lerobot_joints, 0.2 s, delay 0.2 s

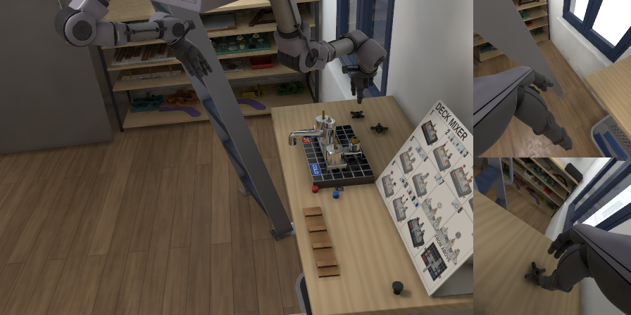R joints 18 -7 64 22 -57 -54, 539 -129 87, 0 0 -100, 69 72 0, 46, tips 15 16 125, 23 78 125, 5 77 125, -11 40 66, -27 38 59. L joints -60 5 139 3 -49 58, 160 249 219, 9 -53 -84, -70 -63 32, 96, tips 15 12 123, 26 -105 124, 5 -106 125, -16 -106 122, -40 -102 103. Torso joints 734. Base. Camera -728 -997 867, 52 65 -56, 74 -67 -10
{"right_j1.pos": 18.2, "right_j2.pos": -7.3, "right_j3.pos": 64.1, "right_j4.pos": 22.1, "right_j5.pos": -57.2, "right_j6.pos": -53.5, "right_grip.pos": 48, "right_thumb_x.pos": 14.9, "right_thumb_y.pos": 16.5, "right_thumb_z.pos": 124.7, "right_index_x.pos": 23.3, "right_index_y.pos": 77.6, "right_index_z.pos": 125.3, "right_middle_x.pos": 5.0, "right_middle_y.pos": 77.5, "right_middle_z.pos": 125.2, "right_ring_x.pos": -11.3, "right_ring_y.pos": 40.1, "right_ring_z.pos": 65.8, "right_little_x.pos": -27.0, "right_little_y.pos": 37.6, "right_little_z.pos": 59.3, "left_j1.pos": -60.5, "left_j2.pos": 4.7, "left_j3.pos": 139.4, "left_j4.pos": 3.4, "left_j5.pos": -49.1, "left_j6.pos": 58.2, "left_grip.pos": 100, "left_thumb_x.pos": 15.0, "left_thumb_y.pos": 12.0, "left_thumb_z.pos": 123.1, "left_index_x.pos": 25.9, "left_index_y.pos": -105.4, "left_index_z.pos": 124.4, "left_middle_x.pos": 5.0, "left_middle_y.pos": -106.2, "left_middle_z.pos": 125.3, "left_ring_x.pos": -16.1, "left_ring_y.pos": -106.3, "left_ring_z.pos": 121.7, "left_little_x.pos": -39.7, "left_little_y.pos": -102.0, "left_little_z.pos": 103.2, "t1.pos": 733.8, "forward.pos": 0.0, "left.pos": 0.0, "turn_left.pos": 0.0}

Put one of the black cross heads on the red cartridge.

{"right_j1.pos": 18.1, "right_j2.pos": -7.4, "right_j3.pos": 64.1, "right_j4.pos": 22.0, "right_j5.pos": -57.2, "right_j6.pos": -53.5, "right_grip.pos": 48, "right_thumb_x.pos": 14.6, "right_thumb_y.pos": 15.8, "right_thumb_z.pos": 124.6, "right_index_x.pos": 23.1, "right_index_y.pos": 76.9, "right_index_z.pos": 125.5, "right_middle_x.pos": 5.0, "right_middle_y.pos": 78.1, "right_middle_z.pos": 125.5, "right_ring_x.pos": -11.4, "right_ring_y.pos": 40.1, "right_ring_z.pos": 65.9, "right_little_x.pos": -27.1, "right_little_y.pos": 37.6, "right_little_z.pos": 58.9, "left_j1.pos": -60.6, "left_j2.pos": 4.8, "left_j3.pos": 139.4, "left_j4.pos": 3.4, "left_j5.pos": -49.0, "left_j6.pos": 58.3, "left_grip.pos": 100, "left_thumb_x.pos": 15.0, "left_thumb_y.pos": 12.0, "left_thumb_z.pos": 123.1, "left_index_x.pos": 25.9, "left_index_y.pos": -105.4, "left_index_z.pos": 124.4, "left_middle_x.pos": 5.0, "left_middle_y.pos": -106.2, "left_middle_z.pos": 125.3, "left_ring_x.pos": -16.1, "left_ring_y.pos": -106.3, "left_ring_z.pos": 121.7, "left_little_x.pos": -39.7, "left_little_y.pos": -102.0, "left_little_z.pos": 103.2, "t1.pos": 733.7, "forward.pos": -1.9, "left.pos": 1.4, "turn_left.pos": 0.0}
